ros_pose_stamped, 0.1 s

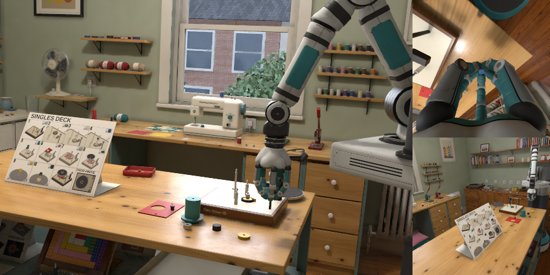R 328 259 133, 0 1 -100, -18 98 1, 11, tips 0 -13 146, 13 -4 146, 8 12 147, -8 11 146, -12 -4 147. Base. Camera -572 1287 538, 75 -64 -17, -64 -77 5
pose: {position: {x: 0.3278, y: 0.2587, z: 0.1335}, orientation: {x: -0.089, y: 0.996, z: 0.003, w: 0.001}}
gripper: {position: 0.0111}
thumb: {thumb_x: 0.0000, thumb_y: -0.0126, thumb_z: 0.1461}
index: {index_x: 0.0130, index_y: -0.0043, index_z: 0.1462}
middle: {middle_x: 0.0079, middle_y: 0.0117, middle_z: 0.1467}
ring: {ring_x: -0.0081, ring_y: 0.0114, ring_z: 0.1457}
little: {little_x: -0.0120, little_y: -0.0039, little_z: 0.1466}
base: {forward: 0.0000, left: 0.0000, turn_left: 0.000}

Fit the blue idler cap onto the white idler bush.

pose: {position: {x: 0.3662, y: 0.2380, z: 0.1607}, orientation: {x: -0.087, y: 0.996, z: 0.001, w: 0.001}}
gripper: {position: 0.0000}
thumb: {thumb_x: 0.0000, thumb_y: -0.0035, thumb_z: 0.1409}
index: {index_x: -0.0002, index_y: 0.0003, index_z: 0.1382}
middle: {middle_x: -0.0010, middle_y: -0.0013, middle_z: 0.1377}
ring: {ring_x: -0.0019, ring_y: 0.0014, ring_z: 0.1395}
little: {little_x: 0.0024, little_y: 0.0012, little_z: 0.1380}
